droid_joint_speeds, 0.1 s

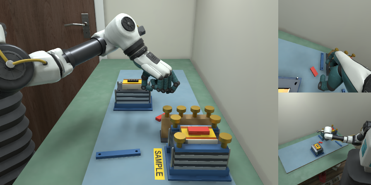R joints 0 28 99 -6 -83 76, 411 -471 108, 9 4 -100, 34 -94 0, 24, tips 16 20 107, 16 74 108, 6 43 74, -10 40 66, -21 40 59. Torso joints 449. Base. Camera -101 -845 398, 68 61 -41, 66 -75 -1

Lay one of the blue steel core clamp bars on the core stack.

[0.42, 0.23, -0.71, 0.43, 0.25, -0.77, 0.75, 0.000, 0.000, 0.000, 0.000, 0.000, 0.000, 0.000, 0.000, 0.000, 0.000, 0.000, 0.000, 0.000, 0.000, 0.000, 0.000, 0.000, 0.000, 0.00]
